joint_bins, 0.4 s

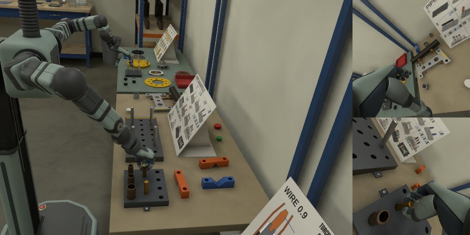R joints 114 52 20 109 6 20 -63, 487 -292 72, 0 0 -100, 97 25 0, 10, tips 13 26 104, 20 48 106, 5 49 105, -8 34 53. L joints 171 90 26 125 84 22 -34, 411 429 252, 0 0 -100, -91 -42 0, 81, tips 13 10 103, 18 -89 104, 3 -89 105, -11 -90 102. Torso joints 818. Base. Camera 400 -1251 808, 18 87 -46, 98 -16 8

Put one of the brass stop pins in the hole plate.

128 128 128 128 128 128 128 45 127 122 129 128 131 129 128 131 129 128 128 129 128 128 128 128 128 128 128 255 128 128 128 128 128 128 128 128 128 128 128 128 128 128 128 128
